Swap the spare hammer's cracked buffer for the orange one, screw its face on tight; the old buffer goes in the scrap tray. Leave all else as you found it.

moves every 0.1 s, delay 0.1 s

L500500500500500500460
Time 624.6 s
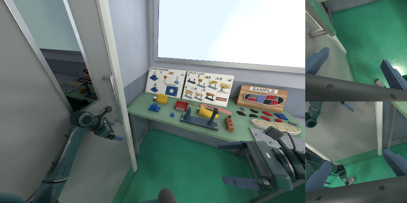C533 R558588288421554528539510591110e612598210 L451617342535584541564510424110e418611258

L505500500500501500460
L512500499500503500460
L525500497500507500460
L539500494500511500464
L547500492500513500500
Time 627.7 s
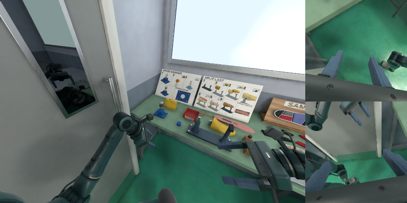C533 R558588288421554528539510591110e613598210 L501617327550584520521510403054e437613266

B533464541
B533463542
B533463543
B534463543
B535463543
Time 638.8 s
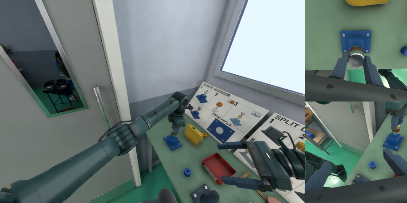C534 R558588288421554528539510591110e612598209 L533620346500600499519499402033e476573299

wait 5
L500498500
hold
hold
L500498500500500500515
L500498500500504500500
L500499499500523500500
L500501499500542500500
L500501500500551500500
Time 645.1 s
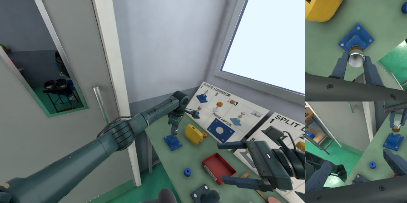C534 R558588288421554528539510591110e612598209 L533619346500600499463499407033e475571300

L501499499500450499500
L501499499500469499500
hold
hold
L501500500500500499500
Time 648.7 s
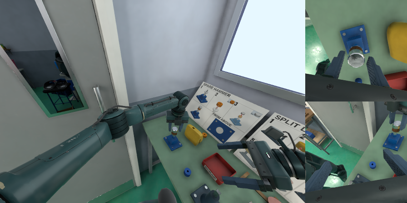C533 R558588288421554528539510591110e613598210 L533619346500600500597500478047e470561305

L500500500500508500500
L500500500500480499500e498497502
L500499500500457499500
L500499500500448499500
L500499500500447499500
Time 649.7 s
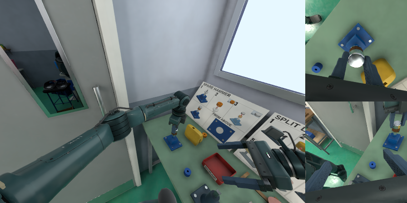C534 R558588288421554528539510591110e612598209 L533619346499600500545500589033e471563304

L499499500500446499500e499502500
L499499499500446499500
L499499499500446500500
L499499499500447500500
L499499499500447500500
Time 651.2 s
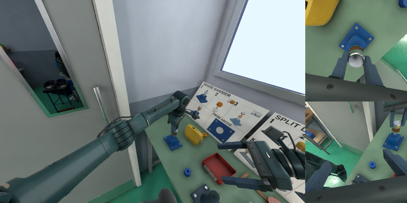C534 R558588288421554528539510591110e612598209 L533619346499600499445499417033e475570301

L501499499500446498500
L501499499500450499500
L501499499500469499500
hold
hold
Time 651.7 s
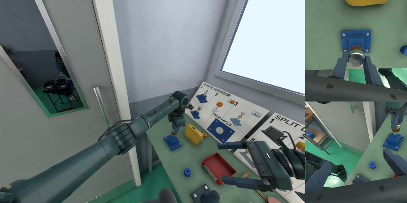C534 R558588288421554528539510591110e612598209 L533619346500600500520499402033e476572299

L501499500500500500500
hold
hold
L501499500500501500515
L501499500500504500500
L500499499500523500500
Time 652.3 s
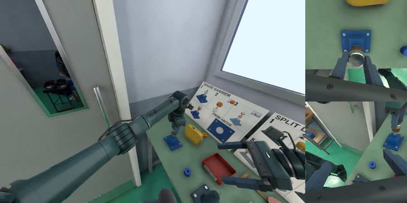C534 R558588288421554528539510591110e613598210 L534618346500600500519499402040e476572299

L499500500500543500500
L499500501501551500500
L500501500501553500500e494493506
L500501500500553501500
L499500500500553501500
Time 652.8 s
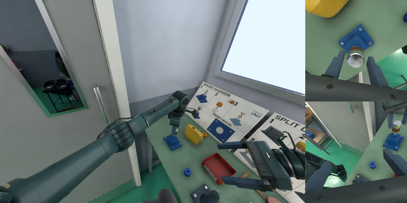C533 R558588288421554528539510591110e612598210 L533619346500600500441500420048e474569301

L500500499500554500500
L500500500500553500500
L500499501500553500500
L500500500500553501500
L499500500500553501500
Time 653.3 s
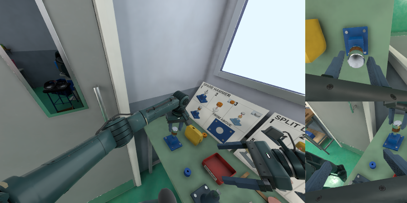C533 R558588288421554528539510591110e612598210 L533618346500600500400500507048e473567302

L500500500500554500500
L500500501500554500500e496493503
L500500500500553501500
L500500500500553501500
L500500500500553500500
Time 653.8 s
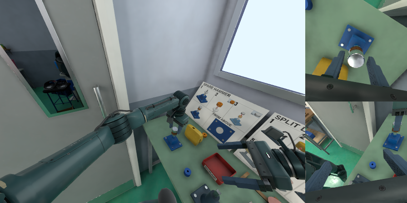C534 R558588288421554528539510591110e613598210 L533618346499600500444500583048e472565304

L500500500500553500500
L500500500500553500500
L500500500501554500500
L500500500501554500500e497494504
L500500500500553501500
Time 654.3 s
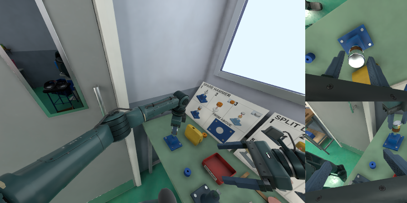C533 R558588288421554528539510591110e613598210 L533619346500600501549499587048e470562305

L500499500500553501500
L501500499500553500500
L500500500500553500500
L500500500500553500500
L500500500500550500475
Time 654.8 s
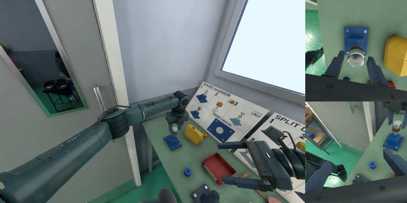C533 R558588288421554528539510591110e613598210 L533618346500600500600500506048e470561305

L500500500501532500500
L500500501501508500500
L500500500500479500500
L500500500500457500500e501499500
L500500500500448499500
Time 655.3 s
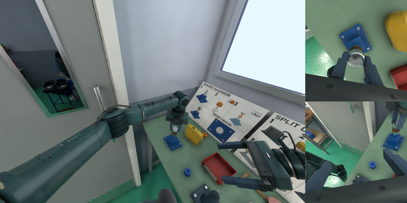C533 R558588288421554528539510591110e613598210 L533618346500600501600500490033e470561306

L500500500500447499500
L500500500499446499500
L500500500500446499500
L499500500500447499500
L499500500500447499500e499502500
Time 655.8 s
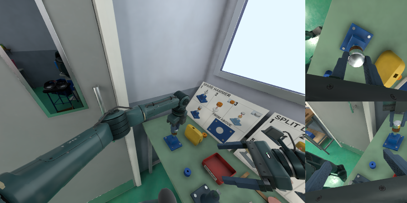C534 R558588288421554528539510591110e612598209 L533618346499600500562500579033e471563304

L499500500500446499500
L499500500500446499500
L499500499500446500500
L499499499500447500500
L499499499500447500500
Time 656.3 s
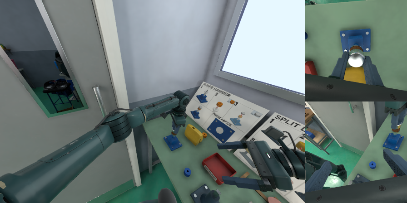C534 R558588288421554528539510591110e612598209 L533618346499600500466500594033e472564303

L499499499500446500500
L499499499500446499500e500504499
L499499498500447499500
L499499498499447499500
L499499498499447499500
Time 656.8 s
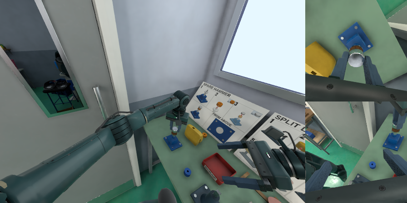C534 R558588288421554528539510591110e612598209 L533618346499600500402499522033e473567302

L500499498499446499500e500502499
L500499498499446499500
L500499498500447499500
L500499498500447499500
L501499498500447498500
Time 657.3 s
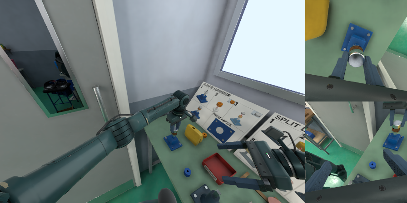C534 R558588288421554528539510591110e612598209 L533618346499600499429499429033e474569301

L501499499500446498500
L501499499500446499500
L501499499500450499500e501504498
L501499499500469499500
hold
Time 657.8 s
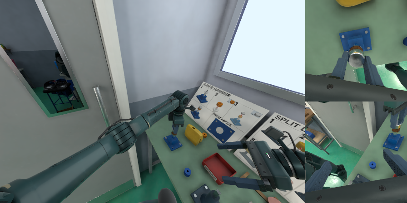C534 R558588288421554528539510591110e613598210 L533618346500600499516499401033e475572300

hold
hold
L501499500500500499515
L501499500500504499500
L501499500500523500500
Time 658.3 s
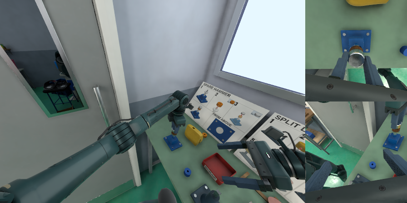C533 R558588288421554528539510591110e613598210 L534618346501600499518499402041e475572300

L499501500501543500500
L499501500501552500500
L499501500500553500500
L500500500500553501500
L500500500500553501500
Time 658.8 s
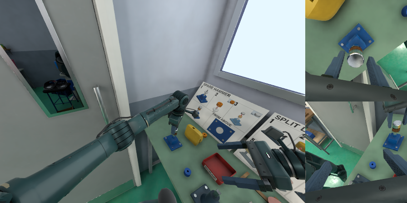C533 R558588288421554528539510591110e613598210 L533618346500600500433500426048e474570301

L500499500500553500500e496492505
L500500500500553500500
L500500500500553500500
L500500500500553501500
L500500500500554501500
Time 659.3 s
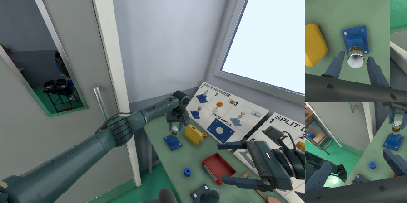C533 R558588288421554528539510591110e612598210 L533618346500600499401500516048e473567303

L500500500500554500500
L500500501500553500500
L500500501501553500500
L500500499500553500500e497493504
L500500500500553501500
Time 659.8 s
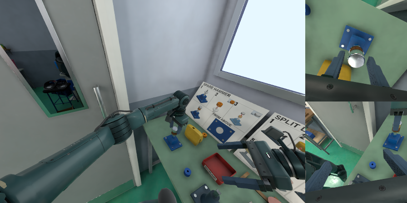C533 R558588288421554528539510591110e613598210 L533618346500600500461500592048e471564304

L500499501501553501500
L500500500500554500500
L500500500500554500500
L500500500500553500500
L500500500500553501500
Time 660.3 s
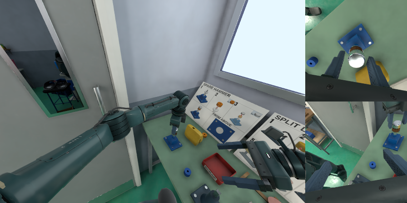C534 R558588288421554528539510591110e613598210 L533618346500600500557500582048e471562305

L500500500501553501500
L501500500501553500500
L500500500500553500500e498494503
L500500500500553500500
L500500500500550500475
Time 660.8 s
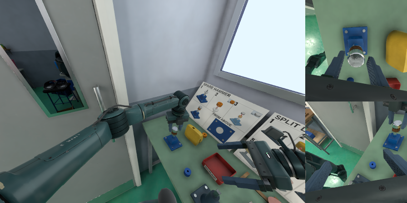C533 R558588288421554528539510591110e613598210 L533618346501600501600499496048e470560306

L500500499500532501500
L500500500500508500500
L500500500500479500500
L500500500500457500500
L500500500500448499500
